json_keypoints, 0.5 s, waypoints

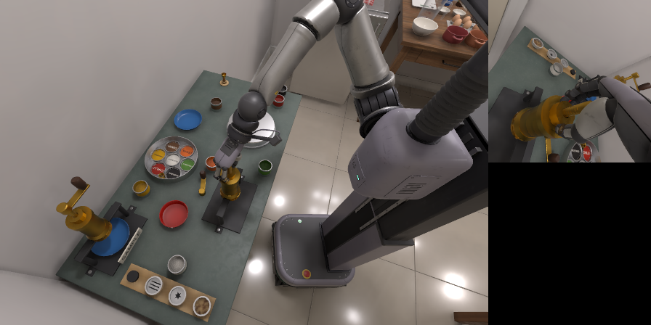R 470 -5 1073, 0 0 -100, 68 74 0, 26, tips 5 20 103, 21 58 105, 6 60 105, -8 36 47. Base. Camera 445 328 1652, -2 -54 -84, -100 0 3
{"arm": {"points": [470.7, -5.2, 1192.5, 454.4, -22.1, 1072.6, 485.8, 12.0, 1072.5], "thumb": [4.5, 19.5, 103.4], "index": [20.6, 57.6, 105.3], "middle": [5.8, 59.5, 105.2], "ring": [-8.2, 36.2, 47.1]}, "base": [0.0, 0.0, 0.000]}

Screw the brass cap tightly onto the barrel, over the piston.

{"arm": {"points": [471.2, -6.5, 1193.0, 459.4, -17.7, 1073.0, 482.4, 4.1, 1072.9], "thumb": [10.7, 25.9, 102.6], "index": [20.1, 55.5, 104.4], "middle": [6.0, 55.9, 104.1], "ring": [-8.2, 36.2, 47.0]}, "base": [0.0, 0.2, 0.000]}
